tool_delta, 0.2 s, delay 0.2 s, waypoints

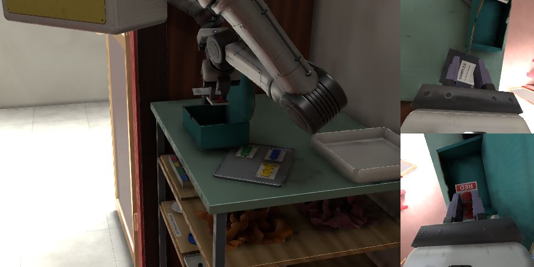R 51 411 1334, -9 85 53, 98 -1 17, 21. L 59 384 1576, 18 76 -63, -97 1 -26, 31. Base. Camera 563, 0 37 93, 100 -1 0

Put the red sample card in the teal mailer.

R513493550504500493490 L500500500501501500500 B500500500
